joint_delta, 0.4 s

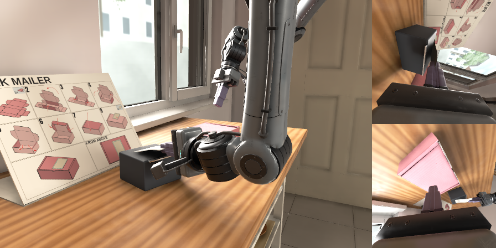R joints 41 40 -72 106 -53 -24 69, 387 -50 898, 9 48 -87, -89 43 15, 0. L joints 8 58 -95 72 71 23 -16, 330 367 842, 86 -49 -16, 16 -4 99, 0. Torso joints 624. Base. Camera -38 922 1034, 49 -85 -20, -87 -50 0

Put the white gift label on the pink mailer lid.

R593426477443393519422500 L527574480708458432375500 B500500500
